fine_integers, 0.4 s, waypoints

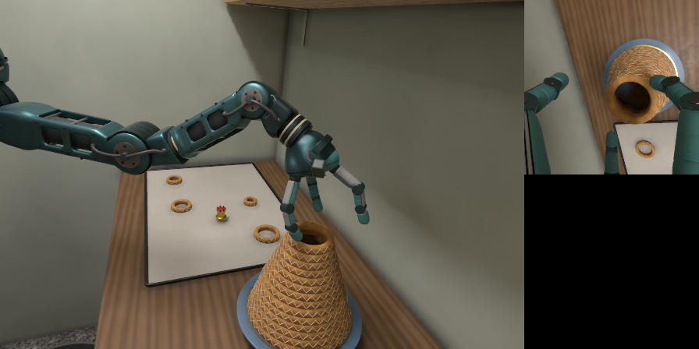R 445 -623 270, 10 -36 -93, -24 90 -37, 115, tips 0 -70 152, 55 32 153, -55 32 153. Base. Camera -3 -859 583, 68 60 -43, 68 -73 7
44516,-62323,26995,-4014,30091,-5794,11489,0,-7018,15226,5527,3191,15310,-5477,3162,15320,0,0,0

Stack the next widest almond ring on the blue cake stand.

49272,-55469,26595,-4017,30103,-5789,11498,0,-6618,15226,5745,3259,15212,-5677,3262,15220,-1,0,2
